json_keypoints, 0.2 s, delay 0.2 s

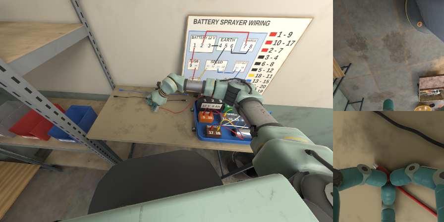R 588 -3 6, 24 47 -85, -40 -75 -53, 6, tips 0 -11 131, 10 5 132, -9 5 133. L 220 384 326, 0 0 -100, 0 -100 0, 142, tips 0 82 147, 71 -41 147, -71 -41 147. Base. Head -10 50. Camera 100 -12 529, 63 -11 -77, -17 -99 0
{"right": {"points": [558.2, -59.2, 107.7, 592.7, 6.8, 12.7, 582.4, -12.7, -1.0], "thumb": [0.0, -11.3, 131.3], "index": [10.1, 5.1, 132.3], "middle": [-9.1, 5.0, 132.6]}, "left": {"points": [220.0, 383.9, 445.5, 219.8, 302.9, 325.5, 219.7, 465.0, 325.5], "thumb": [0.0, 82.0, 146.6], "index": [71.1, -41.0, 146.5], "middle": [-71.1, -41.0, 146.5]}, "base": [0.0, 0.0, 0.000], "head": [-0.173, 0.874]}

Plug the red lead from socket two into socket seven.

{"right": {"points": [558.1, -59.5, 117.8, 591.5, 4.2, 21.2, 583.5, -10.8, 10.6], "thumb": [0.0, -9.9, 131.3], "index": [4.6, 3.1, 128.3], "middle": [-3.9, 3.6, 129.2]}, "left": {"points": [220.3, 384.0, 445.4, 220.0, 303.0, 325.3, 220.0, 465.1, 325.4]}, "base": [0.1, -0.2, 0.000]}
